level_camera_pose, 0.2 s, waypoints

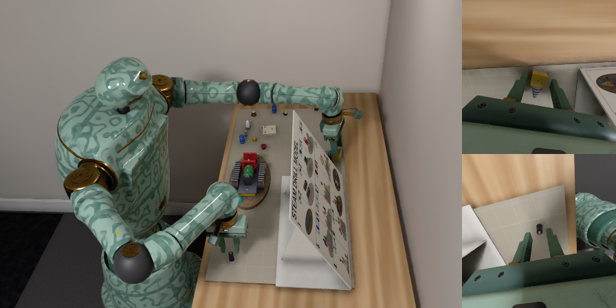R -110 1087 873, 0 100 -1, -99 0 13, 29. L 270 1094 1294, 15 99 -7, -39 0 -92, 46. Base. Camera 1152, -6 64 76, 100 10 0
R473772468500600499401500513029 L568774573515599493461500408046 B500500500

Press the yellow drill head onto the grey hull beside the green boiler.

R473772468500600499401500513030 L567777573516598494461500408046
